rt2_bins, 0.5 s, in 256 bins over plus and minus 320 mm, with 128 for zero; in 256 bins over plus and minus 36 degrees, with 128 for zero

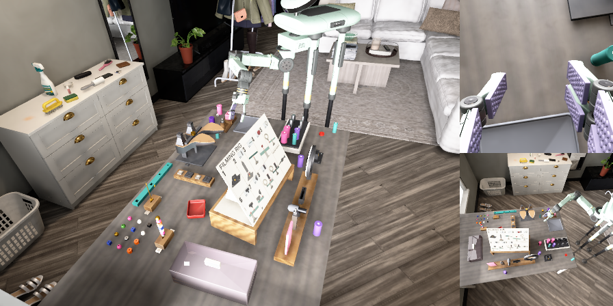R 769 308 150, 39 25 -89, 53 -85 -1, 60. Base. Camera 1404 1653 1063, -31 -72 -62, -90 44 -6

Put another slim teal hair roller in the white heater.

0 158 103 116 127 129 98 127 128 128 128
